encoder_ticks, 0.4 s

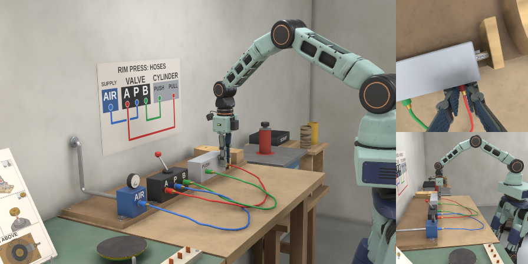R joints 28 56 -3 73 3 50 -17, 566 -308 67, 1 -2 -100, -25 -97 1, 14. Torso joints 432. Base. Camera 155 1370 511, 29 -94 -19, -96 -29 -2
2364,2685,2011,2877,2083,2618,1852,14,432,0,0,2048

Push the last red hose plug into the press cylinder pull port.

2365,2684,2011,2879,2083,2617,1852,33,432,0,0,2048
